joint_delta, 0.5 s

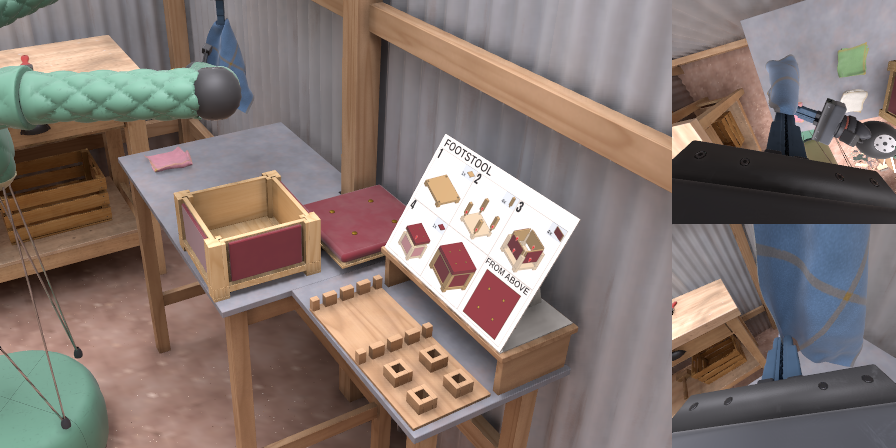R joints 93 31 -108 110 22 -16 69, 777 146 258, 41 83 -39, 90 -44 0, 2. L joints 97 37 -81 91 -84 102 -152, 842 160 428, 0 0 -100, -46 -89 0, 2. Torso joints 726. Base. Camera 43 -1941 1103, 42 74 -53, 87 -49 1

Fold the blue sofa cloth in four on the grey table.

R687444298512618559527498 L484519492537489484561499 T498 B500500500
